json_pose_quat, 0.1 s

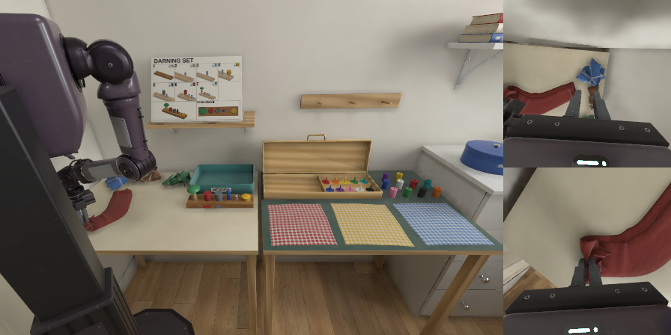R 342 36 840, -2 6 -100, 37 -93 -6, 6. L 546 23 1060, 43 -26 -87, 75 -44 50, 22. Base. Camera -652 -230 1482, 77 -42 -48, -48 -87 -2
{"right": {"position": [0.342, 0.036, 0.840], "rotation": [0.032, -0.981, -0.189, 0.004], "gripper": 0.006}, "left": {"position": [0.546, 0.023, 1.060], "rotation": [0.225, 0.839, 0.479, 0.127], "gripper": 0.022}, "base": [0.000, 0.000, 0.000]}

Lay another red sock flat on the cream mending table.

{"right": {"position": [0.346, 0.027, 0.848], "rotation": [0.101, -0.975, -0.196, 0.020], "gripper": 0.000}, "left": {"position": [0.546, 0.023, 1.059]}}
